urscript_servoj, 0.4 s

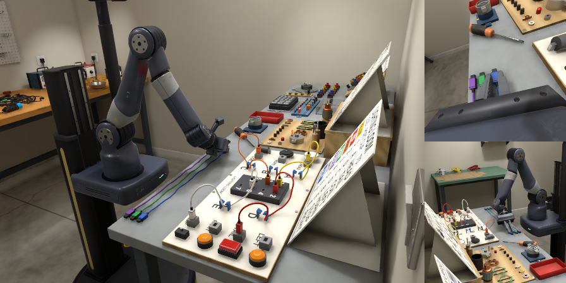R joints -9 36 114 78 56 37, 394 234 16, 2 82 -57, 100 -2 0, 14. Torso joints 440. Base. Camera 924 -781 511, -46 81 -37, 88 48 -6
servoj([-0.1537, 0.6198, 1.9830, 1.3610, 0.9708, 0.6536])
rq_move(223)
set_torso([0.440])
set_base([0.000, 0.000, 0.0000])

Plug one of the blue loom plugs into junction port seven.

servoj([-0.1661, 0.5358, 1.9642, 1.2594, 0.9671, 0.7480])
rq_move(254)
